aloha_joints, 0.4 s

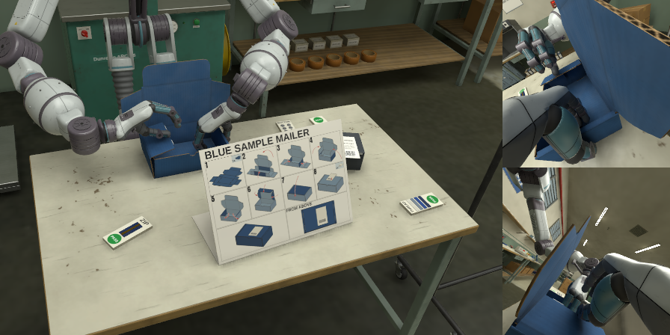R joints 46 33 -39 76 138 -69 -95, 658 -65 134, -2 82 -58, -1 58 82, 27, tips 22 35 153, 30 82 155, 6 82 155. L joints 55 30 -50 86 74 -79 -50, 643 86 28, -10 12 -99, -1 99 12, 44, tips 21 -26 153, 30 -90 154, 6 -91 154. Torso joints 532. Base. Camera 1907 -371 1019, -71 33 -62, 37 93 8
[0.953, 0.526, -0.866, 1.499, 1.298, -1.382, -0.877, 0.37, 0.021, -0.026, 0.153, 0.030, -0.090, 0.154, 0.006, -0.091, 0.154, 0.801, 0.583, -0.684, 1.322, 2.402, -1.209, -1.664, 0.23, 0.022, 0.035, 0.153, 0.030, 0.082, 0.155, 0.006, 0.082, 0.155, 0.532, 0.000, 0.000, 0.000]

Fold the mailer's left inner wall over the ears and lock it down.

[0.955, 0.519, -0.875, 1.478, 1.294, -1.389, -0.880, 0.42, 0.022, -0.028, 0.153, 0.030, -0.090, 0.154, 0.006, -0.106, 0.158, 0.867, 0.763, -0.686, 1.397, 2.390, -1.250, -1.555, 0.33, 0.021, 0.025, 0.153, 0.030, 0.087, 0.155, 0.006, 0.087, 0.155, 0.532, 0.000, 0.000, 0.001]
